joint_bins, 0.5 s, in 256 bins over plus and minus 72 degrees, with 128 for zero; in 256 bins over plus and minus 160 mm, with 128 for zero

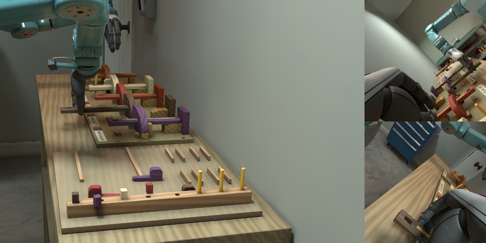R joints 116 31 -124 121 91 -22 -2, 379 -21 48, 2 4 -100, 5 100 4, 14, tips 15 31 124, 24 60 126, 6 61 125. L joints 64 53 -37 70 130 -88 -74, 522 289 164, 4 -53 -85, -6 85 -53, 5, tips 15 -37 124, 21 -56 125, 4 -57 125. Torso joints 271. Base. Camera 220 -1396 424, 30 91 -28, 95 -30 4

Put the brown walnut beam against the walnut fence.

120 129 137 113 150 119 100 0 128 128 128 128 128 128 128 128 128 128 128 128 128 128 128 128 14 128 128 128 128 128 128 128 128 128 128 128 128 128
